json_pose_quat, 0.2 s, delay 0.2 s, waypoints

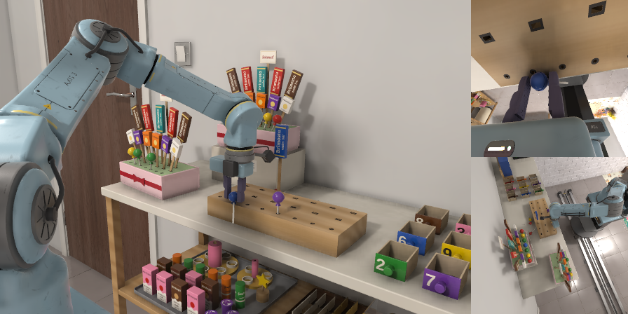R 615 88 67, 0 1 -100, 0 -100 -1, 29. Base. Camera -94 -470 391, 76 61 -25, 63 -78 1
{"arm": {"position": [0.615, 0.088, 0.067], "rotation": [0.004, -1.000, 0.001, 0.000], "gripper": 0.029}, "base": [0.000, 0.000, 0.000]}

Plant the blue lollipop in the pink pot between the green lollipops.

{"arm": {"rotation": [0.002, -1.000, 0.001, -0.005], "gripper": 0.019}, "base": [0.000, -0.001, 0.000]}
